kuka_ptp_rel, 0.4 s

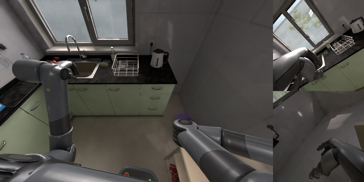R joints 53 -12 95 143 33 -99 -63, 399 -519 385, 74 -20 -64, 62 -17 77, 54, tips 17 2 125, 28 93 127, 6 53 106, -13 40 66. L joints 9 20 22 136 14 -93 9, 500 421 404, 32 10 -94, -91 -24 -34, 14, tips 16 -31 123, 25 -62 124, 6 -62 124, -13 -40 66. Torso joints 782. Base. Camera 130 13 736, 68 11 -73, 16 -99 0

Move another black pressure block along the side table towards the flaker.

R: PTP_REL {A1 0.01, A2 -0.02, A3 -0.03, A4 -0.05, A5 -0.04, A6 0.06, A7 -0.03}
R: GRIP(68.3)
R: SET_thumb({thumb_x -0.1, thumb_y -4.3, thumb_z -1.9})
R: SET_index({index_x 0.5, index_y 3.2, index_z -1.8})
R: SET_middle({middle_x 0.0, middle_y -0.2, middle_z -12.3})
L: PTP_REL {A1 0.03, A2 0.01, A3 -0.05, A4 -0.06, A5 -0.03, A6 0.03, A7 0.01}
L: GRIP(14.3)
